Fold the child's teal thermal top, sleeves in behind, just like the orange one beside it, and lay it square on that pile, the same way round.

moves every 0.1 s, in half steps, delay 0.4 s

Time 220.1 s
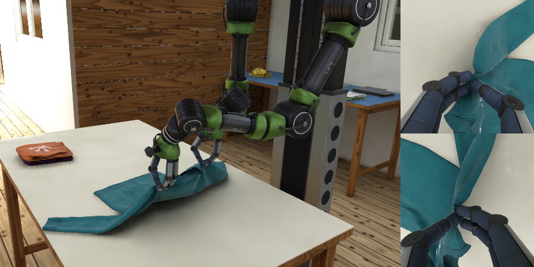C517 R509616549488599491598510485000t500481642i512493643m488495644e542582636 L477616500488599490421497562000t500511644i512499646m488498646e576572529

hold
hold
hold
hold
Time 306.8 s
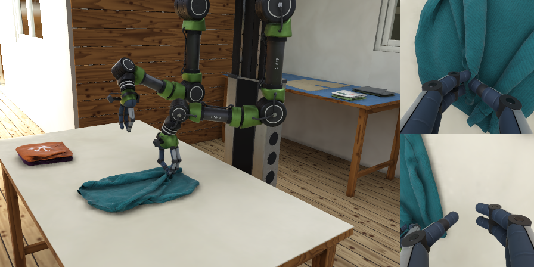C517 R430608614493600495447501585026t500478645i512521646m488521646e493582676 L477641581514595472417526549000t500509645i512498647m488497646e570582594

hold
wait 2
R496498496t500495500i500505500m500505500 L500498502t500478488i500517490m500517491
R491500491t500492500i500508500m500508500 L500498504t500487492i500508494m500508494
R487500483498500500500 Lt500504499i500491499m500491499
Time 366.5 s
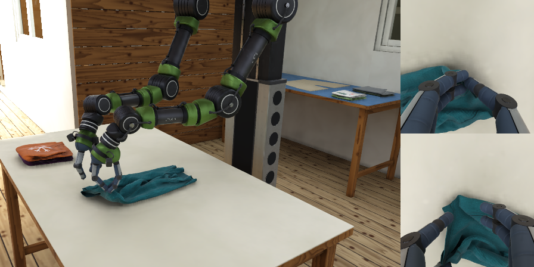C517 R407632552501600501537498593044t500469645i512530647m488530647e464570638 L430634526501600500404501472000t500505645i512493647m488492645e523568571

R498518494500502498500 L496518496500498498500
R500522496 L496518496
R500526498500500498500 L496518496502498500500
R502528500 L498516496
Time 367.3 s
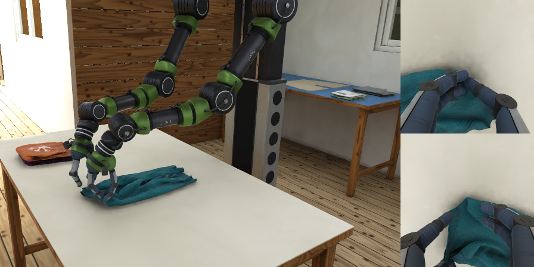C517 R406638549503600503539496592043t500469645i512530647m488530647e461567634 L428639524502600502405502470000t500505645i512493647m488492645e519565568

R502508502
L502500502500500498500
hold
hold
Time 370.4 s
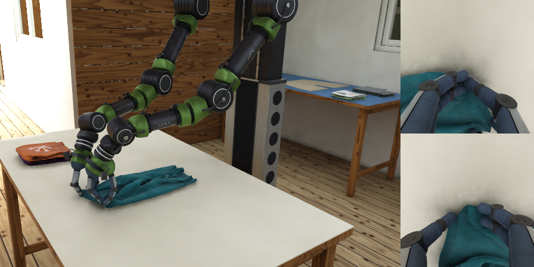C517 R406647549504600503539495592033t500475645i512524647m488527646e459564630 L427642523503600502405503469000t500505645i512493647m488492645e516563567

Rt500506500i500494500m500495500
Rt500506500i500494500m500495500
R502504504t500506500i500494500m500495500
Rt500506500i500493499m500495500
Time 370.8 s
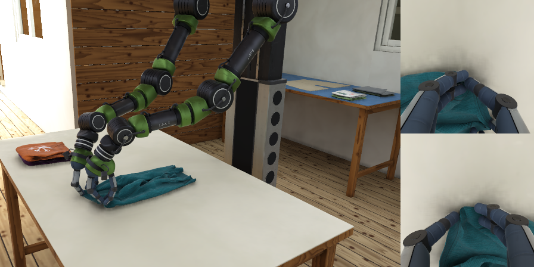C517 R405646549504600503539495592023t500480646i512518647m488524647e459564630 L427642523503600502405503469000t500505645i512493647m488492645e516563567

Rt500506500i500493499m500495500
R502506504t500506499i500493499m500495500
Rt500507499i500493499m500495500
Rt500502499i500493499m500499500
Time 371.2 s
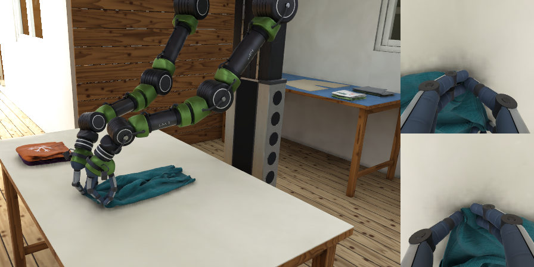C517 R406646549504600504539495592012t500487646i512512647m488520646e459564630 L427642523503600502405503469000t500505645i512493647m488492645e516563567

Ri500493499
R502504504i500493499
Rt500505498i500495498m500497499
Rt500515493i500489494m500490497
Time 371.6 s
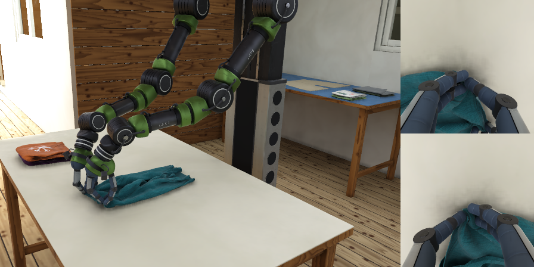C517 R406646549504600504539495592005t500491646i512508647m488519647e459564630 L427642523503600502405503469000t500505645i512493647m488492645e516563567

Rt500523488i500483490m500484494
R502504502t500524486i500481489m500482493
R504504504t500521488m500486495
R504504504
hold
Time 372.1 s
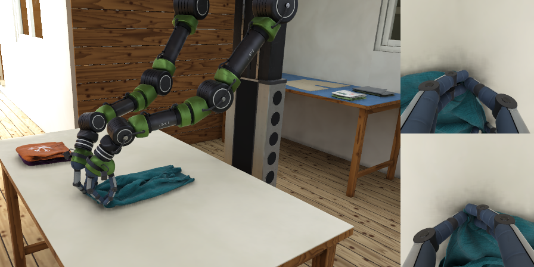C517 R406647549504600504539495592001t500492645i512506647m488516645e459564630 L427642523503600502405503469000t500505645i512493647m488492645e516563567

R504504506
R504506506
hold
R504506506
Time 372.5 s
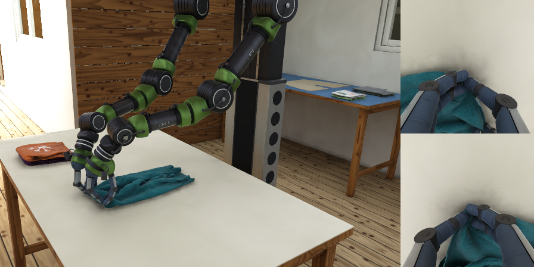C517 R406647549504600503539495592000t500494644i512506647m488512644e459564631 L427642523503600502405503469000t500505645i512493647m488492645e516563567

hold
hold
R504506508
R506506508
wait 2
R504506508
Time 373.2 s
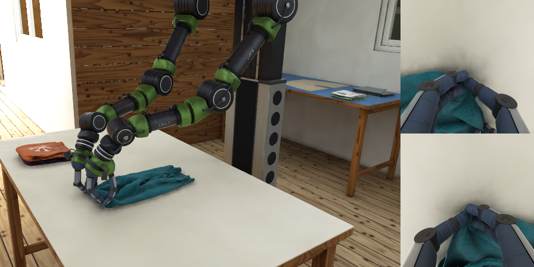C517 R406647550504600503539496592000t500494644i512506647m488512644e460565631 L427642523503600502405503469000t500505645i512493647m488492645e516563567

hold
R504506508
hold
hold
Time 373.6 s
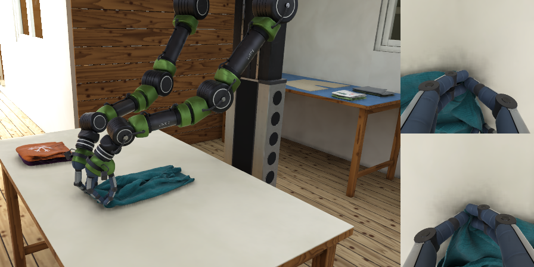C517 R406647550504600503539496592000t500494644i512506647m488512644e460565632 L427642523503600502405503469000t500505645i512493647m488492645e516563567

hold
R506500508500500500500
R506496508 L502496502500500502500
R509490509 L504494504
R509482509498500502500 L506490504500502502500
R511476509 L508486505
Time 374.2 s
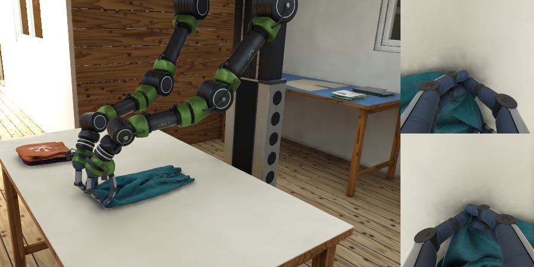C517 R406647550504600503539496592000t500494644i512506647m488512644e460565632 L427642523503600502405503469000t500505645i512493647m488492645e516563567

R513470509498498502500 L508482505498502502500
R513466509498498502500 L508480507498502502500
R513464511498498502500 L511478509498502502500
R515464513496498504500 L513474509498502502500
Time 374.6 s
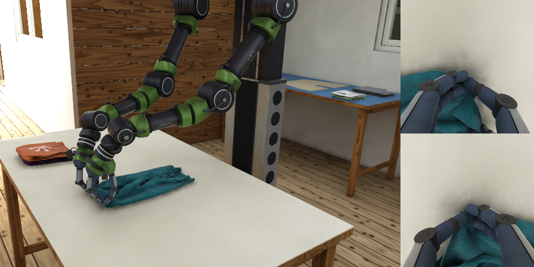C517 R407645552503600503539496592000t500494644i512506647m488512644e462568635 L428642524502600502405503470000t500505645i512493647m488492645e518565568

R515462513 L513472509498504502500
R517464513498496504500 L515470511498504502500
R517464511498496502500 L515466511498504502500
R517468511498496502500 L517468511498504502500
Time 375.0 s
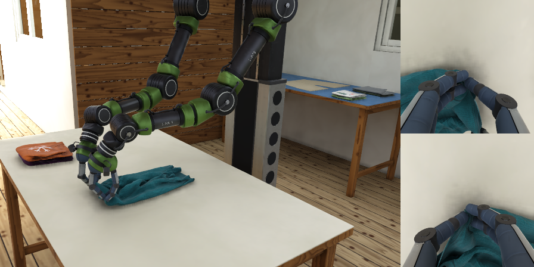C517 R409640553502600501538498593000t500494644i512506647m488512644e465571639 L429638525501600501404501471000t500505645i512493647m488492645e521567570

R515470509 L517468511
R513474509498498502500 L515472509498502502500
R510478507 L513476509
L506484506
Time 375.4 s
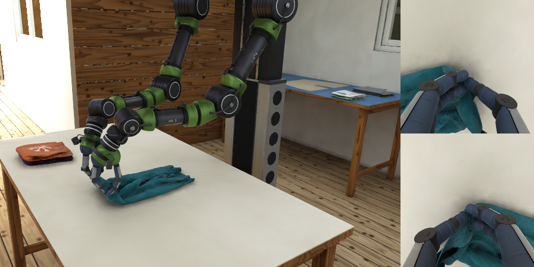C517 R411635555500600500536500593000t500494644i512506647m488512644e468572642 L431634526500600500404500473000t500505645i512493647m488492645e524569571

L504492504
hold
hold
hold
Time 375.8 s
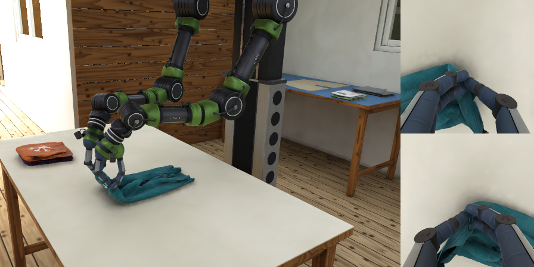C517 R413630556499600499535501594000t500494644i512506647m488512644e470574644 L433629527498600499403498474000t500505645i512493647m488492645e528571573

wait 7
R504492506500498500500 L506492504498502502500
R508484507498498500500 L508486507
R513478511498496502500 L513480511498502502500
R517474513 L515476513498502502500
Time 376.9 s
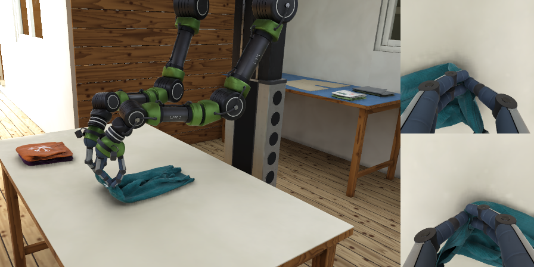C517 R413630556499600499535501594000t500494644i512506647m488512644e470574644 L433629528499600499403498474000t500505645i512493647m488492645e528572573

R519472515498496504500 L519474515498504502500
R521470517498496502500 L521472517496504502500
R521468519496496504500 L521470519496504502500
R523466521496496504500 L525470520496504502500
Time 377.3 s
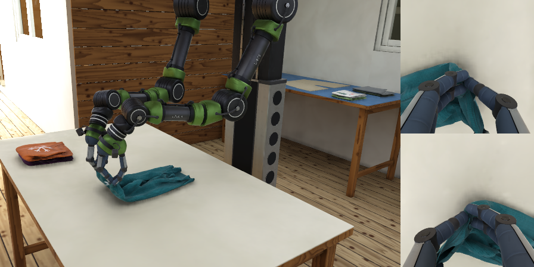C517 R415627557498600498533502594000t500494644i512506647m488512644e472575646 L435626529497600498403497475000t500505645i512493647m488492645e530573575

R527466522496494504500 L527468522496506504500
R530466524496494504500 L530468524496506504500
R532468526496494504500 L532468526496506504500
R534470528496494504500 L536472528496506502500
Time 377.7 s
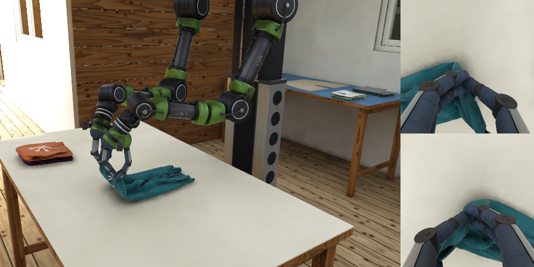C517 R418622560496600496531505595000t500494644i512506647m488512644e475577650 L438621532496600496403495478000t500505645i512493647m488492645e534575577

R536474530496492504500 L538476532494508502500
R540478532496492504500 L540478534494508504500
R540480534496490506500 L542480537494510504500
R542482537496488506500 L544482537494510504500
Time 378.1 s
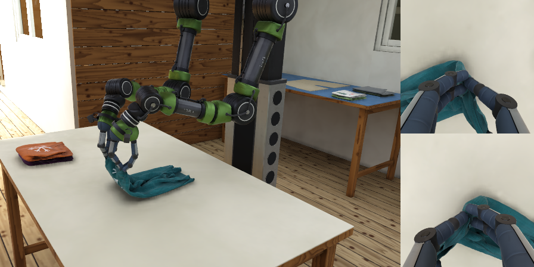C517 R423616564493600494528508596000t500494644i512506647m488512644e479579655 L443616536493600494402492481000t500505645i512493647m488492645e540578581

R547482539496486506500 L549484539494512504500
R549484541496486506500 L551486541494512504500
R549486541497486508500 L553488543494512504500
R549490541497486508500 L553488545492512504500
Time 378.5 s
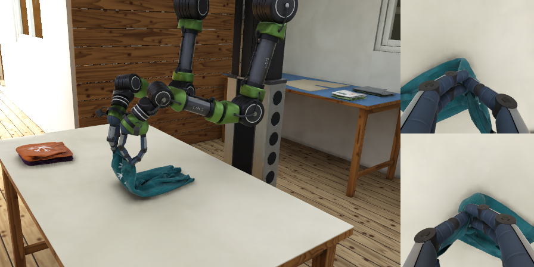C517 R430613569491599491522511597000t500494644i512506647m488511644e484581662 L450613541490599491401489487000t500505645i512493647m488492645e549580585

R549492541497486508500 L553492545492512504500
R549494541496486506500 L553494545492514504500
R549500539496486506500 L553500543492514504500
R547506539499486508500 L551506541492514502500
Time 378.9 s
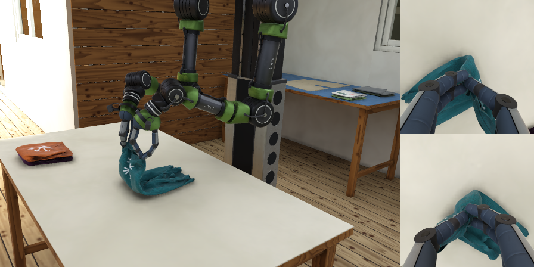C517 R438611576487598488513514598000t500494644i512506647m488511644e490582672 L458611548487598488401486494000t500505645i512493647m488492645e559582590

R547514539499486508500 L549514541492516502500
R547518539499484508500 L549520541494516502500
R544524537498484506500 L549524539494516502500
R542526535498486506500 L546526537494514502500
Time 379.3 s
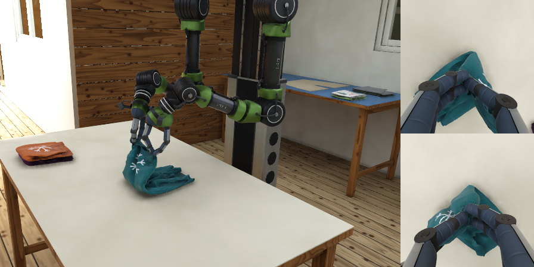C517 R445610582484598485506516599000t500494644i512506647m488511644e494582679 L466610554483597485401483502000t500505645i512494647m488492645e568582594

R538528534498486506500 L542528535492514502500
R536528532499486508500 L540530534492512502500
R534528530498488506500 L536530532494512502500
R532528528498488506500 L534528530494512500500
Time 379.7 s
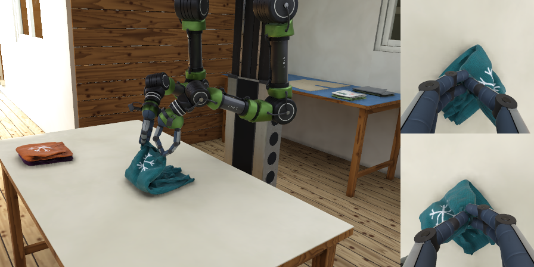C517 R453614589481597483495517599000t500494644i512506647m488511644e500580692 L475614562480596483402482513000t500505645i512494647m488492645e582580600

R530530524498490504500 L530528526496510500500
R525530522500490504500 L528530524496510500500
R523530521500492504500 L525530520496508500500
R519528517500492504500 L523530519496508500500
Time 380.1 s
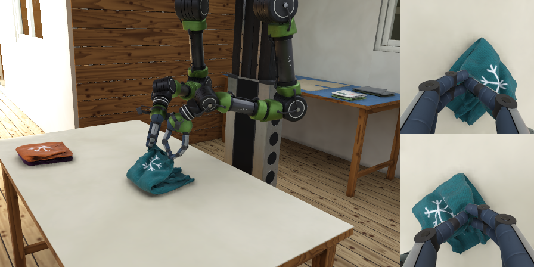C517 R458618593478596481488517598000t500494644i512506647m488511644e502579698 L480619566478595480404482519000t500505645i512494647m488492645e590579602

R519528517500492504500 L521528517496506500500
R517526513 L519526515498506500500
R515524513500494502500 L517524513498506500500
R511520511 L513520511498506500500
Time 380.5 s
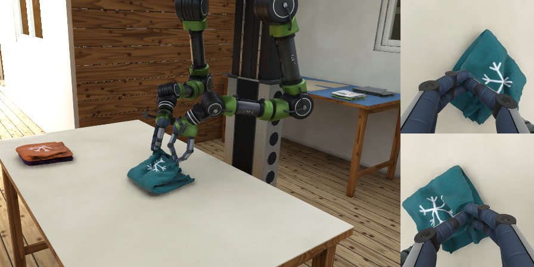C517 R462623596477595479482517597000t500494644i512506647m488511644e503577705 L485624570477595479405482525000t500505645i512494647m488492645e596576603

R506514508500496502500 L508514507
hold
L502502502
hold
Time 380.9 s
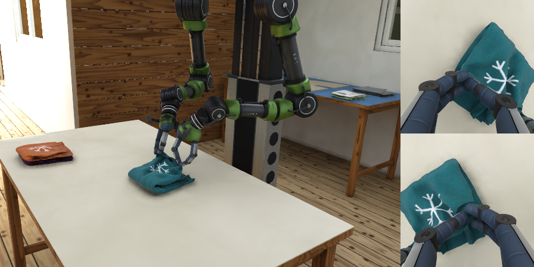C517 R465628599476595479478516596000t500494644i512506647m488511644e504575708 L488628573476595478406483529000t500505645i512494647m488492645e600575604

hold
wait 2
R500500500
hold
hold
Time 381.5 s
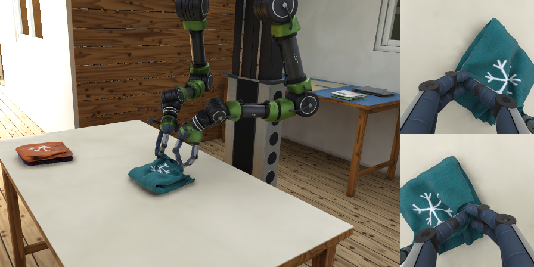C517 R465629599476595478477516596000t500494644i512506647m488511644e504575709 L489629573475594478406483530000t500505645i512494647m488492645e601574604

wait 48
R504502502 L504502504
R506506506500498502500 L508506505498502500500
R511510509498496502500 L511510509496504500500
R515514513498494502500 L513514511496506500500
R517516515498494504500 L515516515496506500500
R519518515500492504500 L519518515496508500500
R519520515500492504500 L519520515496508500500
R519522515500490504500 L519522515496508500500
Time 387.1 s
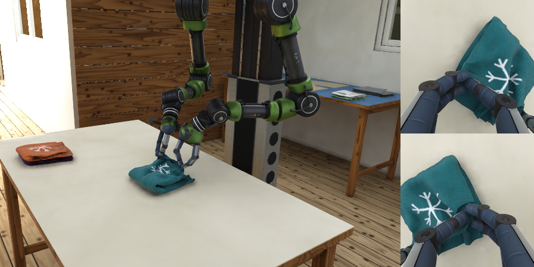C517 R466631600475594478476516596000t500494644i512506647m488511644e504574711 L490631574475594477407483532000t500505645i512494647m488492645e603574603

R517522515500492504500 L517522515496508500500
R517522515500492504500 L519522515496508500500
R515520513500492504500 L517520513496508500500
R515520513500492504500 L515520511496508500500
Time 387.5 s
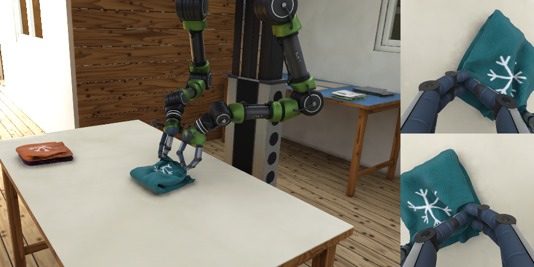C517 R469634602474594477471516595000t500494644i512506647m488511644e503573714 L493634577474594476408484536000t500505645i512494647m488492645e607572603

R513518511 L511518509
R511516509500494502500 L510516507498506500500
R506512508 L508512507
R504510506500496502500 L506510506498504500500
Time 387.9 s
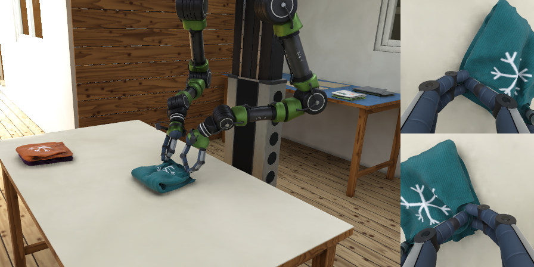C517 R472637605473593475466515593000t500494644i512506647m488511644e502572717 L495637579473593475410484541000t500505645i512494647m488492645e609571602

hold
hold
hold
hold
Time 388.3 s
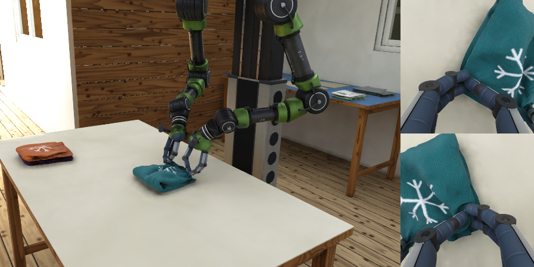C517 R474640606473593475464514592000t500494644i512506647m488511644e502571718 L497640580472593475411485543000t500505645i512494647m488492645e610570602

hold
R502500500
L500502500
hold
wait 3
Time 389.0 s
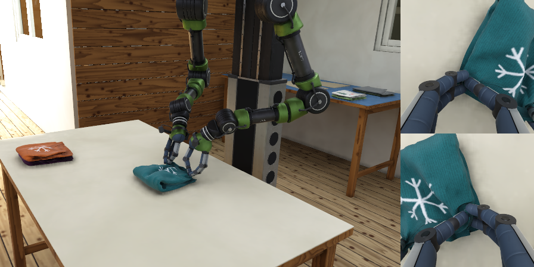C517 R474641606472593475463514592000t500494644i512506647m488511644e502571718 L497641580472593475412485544000t500505645i512494647m488492645e611570602

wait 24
Rt500518490i500482491m500491496 Lt500479487i500518490m500514493
Rt500505496i500495496m500499499 Lt500494494i500505495m500503497
Rt500488501i500512500m500510502 Lt500513500i500488499m500489501
Rt500480502i500519500m500514503 Lt500521501i500481500m500483502
Rt500479502i500520500m500514502 Lt500523502i500480501m500481502
Rt500487501i500512500m500508501 Lt500513501i500488501m500489501
Rt500496500i500504500m500503500 Li500496500m500496500
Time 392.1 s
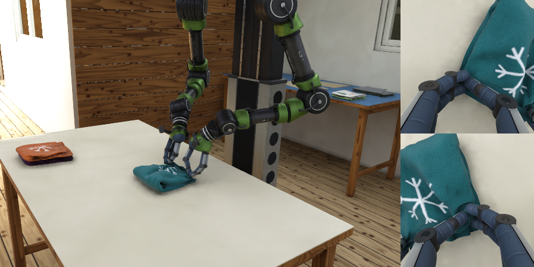C517 R474641606472593475463514592000t500493643i512507646m488512644e501571718 L497641580472593475412485544000t500505644i512493646m488492645e611570602

hold
Rt500501500 Lt500499500
R500498500 L502498500
R500498502
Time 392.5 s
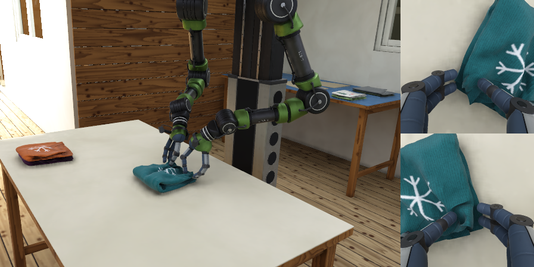C517 R474641606472593475463514592035t500473645i512526646m488526647e501571718 L497641580472593475412485544035t500527646i512475647m488475647e611570602

L502498500
R500498502 L502498500
R500496502 L502496500
R500496502 L502496500
R500496504 L502496500
R500494504502500498500 L504494500502498498500
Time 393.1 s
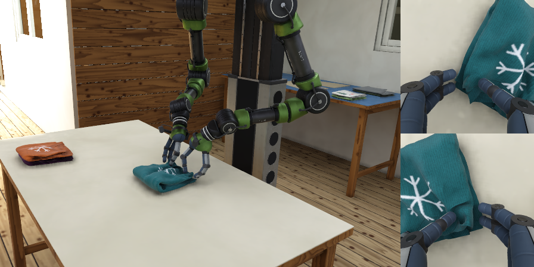C517 R474640607472593475463514592034t500474645i512525646m488526647e501571718 L497641580472593475412485544034t500526646i512475647m488475647e611570602

R500492506506502496500 L504490500506496496500
R502488506507504492500 L506486500508496494500
R502484508507506490500 L506484500509496491500
R503480510507506490500 L508482501509496491500
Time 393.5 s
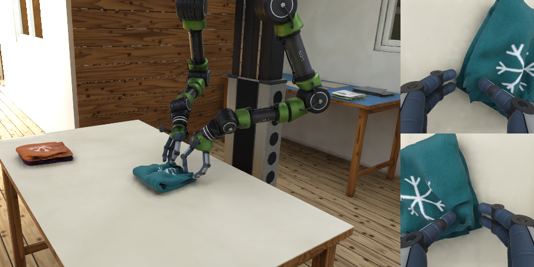C517 R474640607472593475463514592034t500474645i512525646m488526647e502571719 L498640580472593475412485544034t500526646i512475647m488475647e611570602

R503478510507506490500 L508478501509494491500
R505478510507504490500 L508476501509494491500
R504476508507504492500 L508474501509494491500
R502476506507506490500 L506476500511494491500
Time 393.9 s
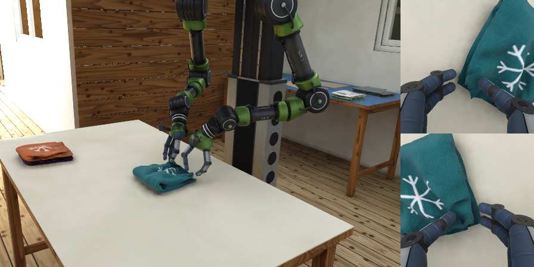C517 R474637608477595479466512593034t500474645i512525646m488526647e503571718 L499638581477595479410487541034t500526646i512475647m488475647e610570604

R500476502509508489500 L502476500511494489500
R498478500509510487500 L498478498511494489500
R498478498509510487500 L496478498511494489500
R498478498509510487500 L496478496511492489500
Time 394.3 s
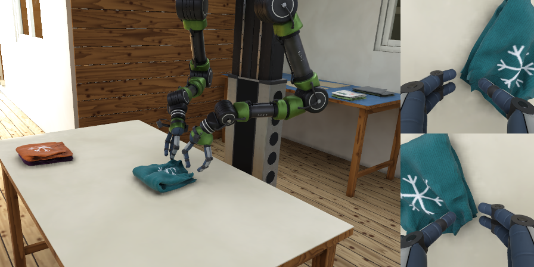C517 R475634610481597483469510594034t500474645i512525646m488526647e504571718 L500634581481597483408489538034t500526646i512475647m488475647e610570605

R500478498509510487500 L496478496511492489500
R500480496509510489500 L496480494509492489500
R500482496507508492500 L496482494507494492500
R500486496507506492500 L496484496508496494500
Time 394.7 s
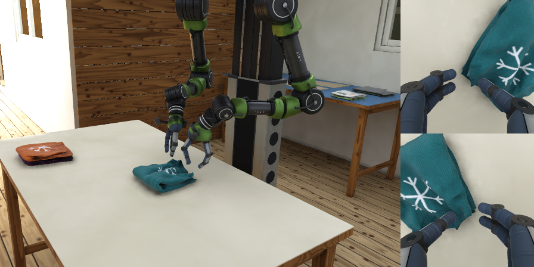C517 R475630610488599490475507597034t500474645i512525646m488526647e505572714 L500630581489599490406493533034t500526646i512475647m488475647e606572606

R500488498506506494500 L496486496506496494500
R500490498504504494500 L496490498506496496500
hold
L500498500
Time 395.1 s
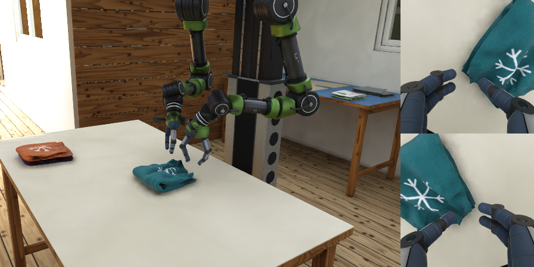C517 R475627610494600495480504598034t500474645i512525646m488526647e504574711 L500627580494600494404496529034t500526646i512475647m488475647e601574606

hold
hold
R498502498t500494500i500506500m500505500 L500504498500502500500t500506500i500494500m500494500
R494506498498498498500 L498508494502506502500
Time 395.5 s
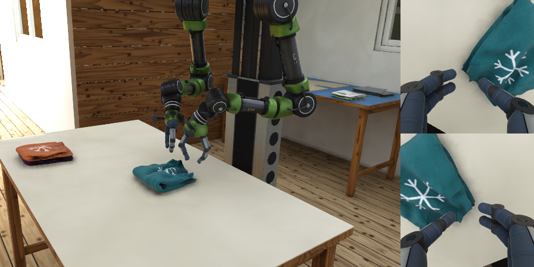C517 R475626609496600497482503598034t500474645i512525646m488526647e504575709 L499626580496600497404497528034t500526646i512475647m488475647e599575605

R492512497496496498500m500505500 L496512492502508504500
R490516497494494496500 L493514488504510504500
R488520495494494496500m500501500 L491518489504512506500
R486522495494492494500 L493522486506514506500
R488524497494490494500 L493526488506516506500
R490526497494490494500 L493526490506516506500
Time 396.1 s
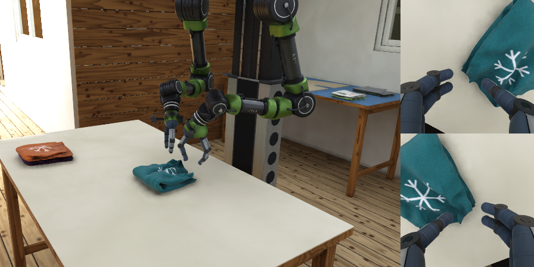C517 R474627609497600495481504598045t500468645i512531647m488530647e506575708 L499627579495600498405496531045t500532646i512469647m488469647e598575607

R492528499494492496500 L496528492504514506500
R496528498494494496500 L498528496504512506500
R498528500 L500530498
R500528500 L500528500
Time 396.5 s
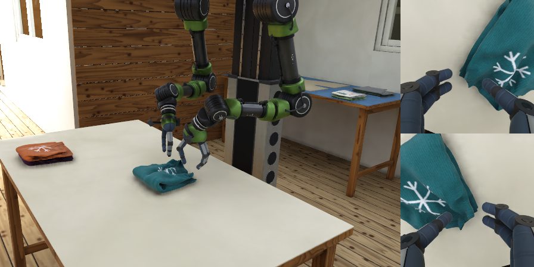C517 R472631608501600492476508597046t500468645i512531647m488531647e508575706 L497631577492600502408492538046t500532646i512469647m488469647e594576608

R500528500 L500528502
R500526500 L500526502
R502524500 L500524502
R502522500 L500520502
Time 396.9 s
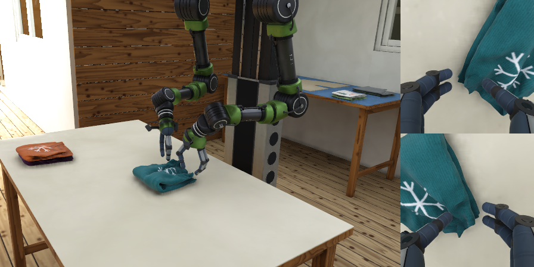C517 R471635608503599489473512596046t500468645i512531647m488531647e509576704 L497635576490599505411488543046t500532646i512469647m488469647e592577609

R502518500 L500518502
R502514500 L500514502
hold
L500504500
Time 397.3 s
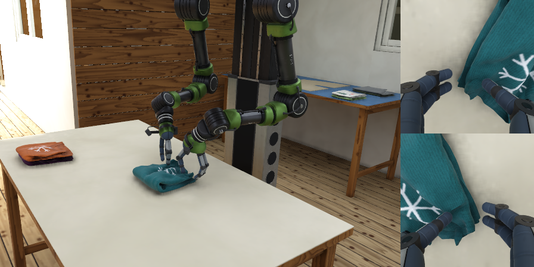C517 R471640607503599489473512596046t500468645i512531647m488531647e509576704 L496640576489599505411488544046t500532646i512469647m488469647e592577609

hold
hold
hold
hold
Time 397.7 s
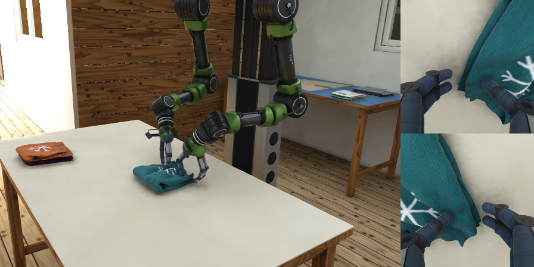C517 R471642607503599489473512596046t500468645i512531647m488531647e509576704 L496642576489599505411488544046t500532646i512469647m488469647e592577609

hold
R500502500
R502504500 L500502500
R502506500 L500506502
R502506500 L500508502
R500506500 L500508502
R500508500 L500508500
R500508500 L500508500
